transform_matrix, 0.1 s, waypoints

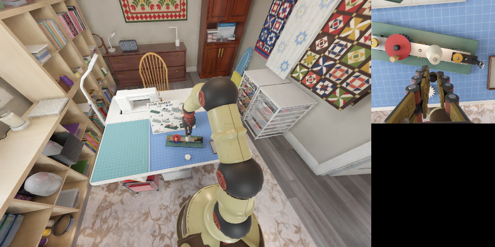R 595 -10 181, 0 -1 -100, -12 -99 1, 13. Camera 52 170 988, 61 -18 -77, -28 -96 0
matrix: 0.993 -0.122 0.001 0.595 -0.122 -0.993 -0.006 -0.010 0.002 0.006 -1.000 0.181; gripper: 0.013

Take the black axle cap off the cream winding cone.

matrix: 0.990 -0.142 -0.007 0.547 -0.142 -0.990 -0.006 0.008 -0.006 0.007 -1.000 0.103; gripper: 0.007
